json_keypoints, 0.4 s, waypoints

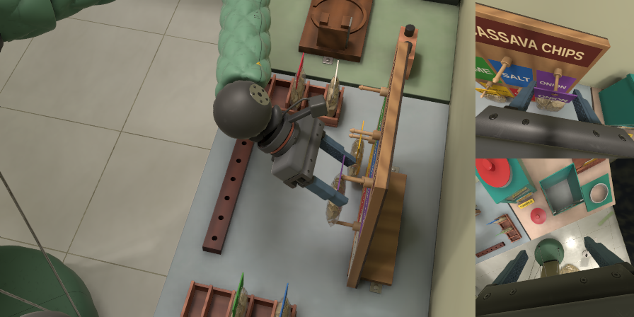R 694 -258 1227, 0 0 -100, 0 -100 0, 110. L 785 280 1024, 79 15 -60, 19 -98 0, 69. Base. Camera 901 -349 1950, -25 52 -81, 90 43 -1
{"right": {"points": [693.8, -257.4, 1346.8, 693.6, -192.5, 1226.7, 693.6, -322.5, 1226.9]}, "left": {"points": [690.4, 262.4, 1095.9, 793.1, 236.6, 1024.1, 776.5, 324.2, 1024.1]}, "base": [0.0, 0.0, 0.000]}

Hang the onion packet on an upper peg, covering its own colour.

{"right": {"points": [694.0, -257.5, 1346.7, 693.8, -192.6, 1226.7, 693.8, -322.6, 1226.8]}, "left": {"points": [710.9, 265.9, 1092.7, 814.0, 240.8, 1021.5, 797.2, 327.3, 1021.2]}}
